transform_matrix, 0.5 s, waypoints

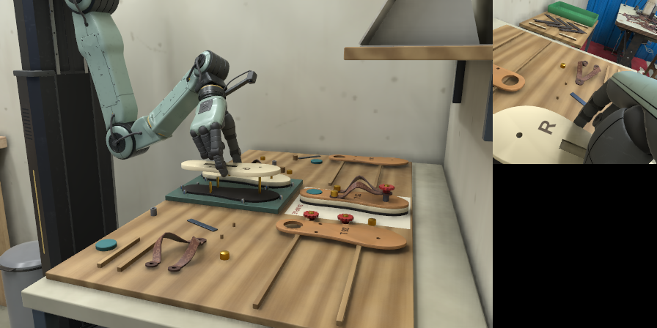R 567 15 98, 32 12 -94, 34 -94 0, 42, tips 19 14 149, 20 97 150, 8 54 76, -13 51 67. Base. Camera 1212 -689 343, -63 74 -25, 76 65 0
matrix: 0.884 0.339 0.323 0.567 0.319 -0.941 0.116 0.015 0.343 0.001 -0.939 0.098; gripper: 0.042; thumb: 0.019 0.014 0.149; index: 0.020 0.097 0.150; middle: 0.008 0.054 0.076; ring: -0.013 0.051 0.067
base: 0.000 0.000 0.000

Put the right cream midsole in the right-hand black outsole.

matrix: 0.889 0.327 0.320 0.566 0.313 -0.945 0.098 0.014 0.335 0.013 -0.942 0.086; gripper: 0.027; thumb: 0.020 0.024 0.148; index: 0.021 0.086 0.149; ring: -0.013 0.050 0.068
